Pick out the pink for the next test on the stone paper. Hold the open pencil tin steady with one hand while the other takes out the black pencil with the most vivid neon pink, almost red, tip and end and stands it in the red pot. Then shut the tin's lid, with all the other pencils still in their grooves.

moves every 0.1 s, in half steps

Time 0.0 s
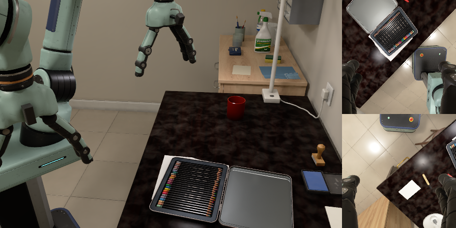C529 R437601372500600500579500561152t500408677i515590678m485590678e352538398 L496588479500600500421500439152t500592677i515409678m485409678e425523532

hold
hold
hold
hold
hold
hold
hold
hold
R500500500
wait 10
R503500505t500504500i500497500m500497500 L503504497t500496500i500504500m500504500
R507502514503502500500t500507500i500493500m500493500 L505508494500498500500t500493500i500508500m500508500
R513506525504506498500t500510500i500490500m500490500 L508518491500496500500t500490500i500510500m500510500
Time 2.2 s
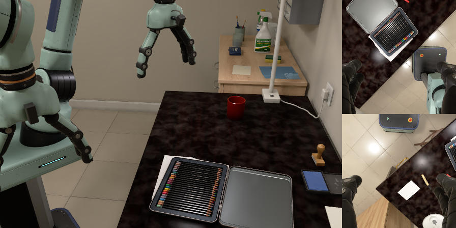C529 R438601374500600501580499560148t500414677i515585679m485585679e353539398 L497589479500600500421500438148t500586677i515416678m485416678e425523531

R519510536504508498500t500510500i500490500m500490500 L512524486500494500500t500490500i500510500m500510500
R524514545506510500500t500509499i500490499m500490499 L516532482500492500500t500491500i500510500m500510500
R529518549507510498500t500507499i500490499m500490499 L520538480500490500500t500493500i500510500m500510500
R532520552508510499500t500506500i500490500m500490500 L522540482500490500500t500494500i500510500m500510500
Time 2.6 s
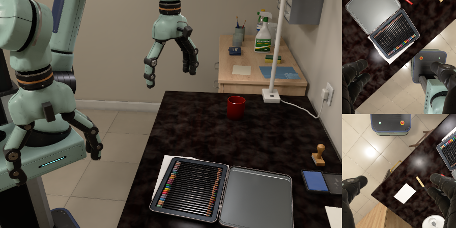C529 R444604384501600505584496554123t500425676i515571678m485571678e356539400 L501596475499600500425500434124t500575677i515429678m485429678e429523528

R529518552508512499500t500506500i500490500m500490500 L519538482498490499500t500494500i500511500m500511500
R528520554508512497500t500507500i500489500m500489500 L519538482498490499500t500493500i500511500m500511500
R526522552508512497500t500508500i500488500m500488500 L517538480500490500500t500493500i500511500m500511500
R527524551510512498500t500508500i500488500m500488500 L517540480500490500500t500492500i500511500m500511500
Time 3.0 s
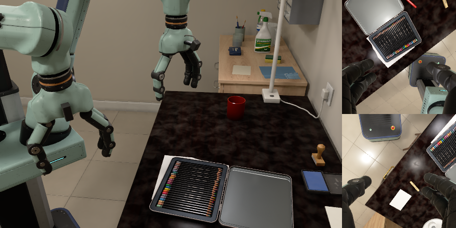C529 R450609395503599511589492546102t500434677i515558678m485558678e359541402 L504604471499600500430500428103t500567677i515442678m485442678e434524525

R529524549508510499500t500508500i500488500m500488500 L517540483498490499500t500492500i500511500m500511500
R529524549507510498500t500508500i500489497m500489497 L517540483498490499500t500491500i500511498m500511498
R527526551508512497500t500509500i500489492m500489492 L517540483498490499500t500491499i500512492m500512492
R524528548508514497500t500509500i500489487m500489487 L517540483500492500500t500491499i500512487m500512487
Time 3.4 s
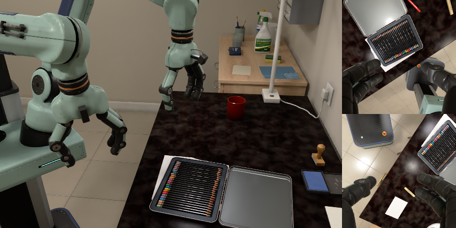C529 R455613405505599516592489539080t500442677i515545675m485545675e363543403 L508612468500600500435500424080t500558677i515455676m485455676e439526521

R526530547510512498500t500509500i500490485m500490485 L515542483500492500500t500491500i500511485m500511485
R526530547510512498500t500510496i500490490m500490490 L515542483498490499500t500491496i500509489m500509489
R526532547508512497500t500510490i500490495m500490495 L516542485500490497500t500490491i500509494m500509494
R524532548508512497500t500511486i500489499m500489499 L515540486500490497500t500489486i500510498m500510498
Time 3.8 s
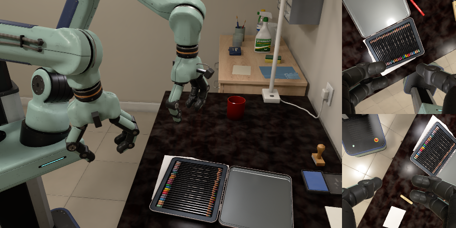C529 R461621416508597522595486528050t500457670i515530660m485530660e367545404 L512622464500600500441500419051t500543670i515470660m485470660e444528517

R526534547510512498500t500510486i500489500m500489500 L513542485500490500500t500490486i500505500m500505500
R525534544510514498500t500510491i500495500m500495500 L513542485500490500500t500490491i500505500m500505500
R523536544508514497500t500508496i500496500m500496500 L513544485500490500500t500491496i500505500m500505500
R523538544508514497500t500507499 L515542486498490499500t500493499
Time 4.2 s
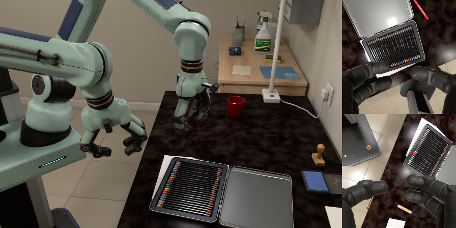C529 R466628425511596526597484519032t500468658i515522660m485522660e370547406 L514630461499600501447500415034t500532659i515476660m485476660e449531513

R523538544510512498500t500506500 L513542488498490499500t500494500
R522540541510512498500t500506500i500499500m500499500 L513544488498490499500t500494500i500501500m500501500
R522540541508514497500t500506500 L512544486500490500500t500498500
R521540540508514497500t500501500 L511542488500490500500t500495497i500504498m500504498
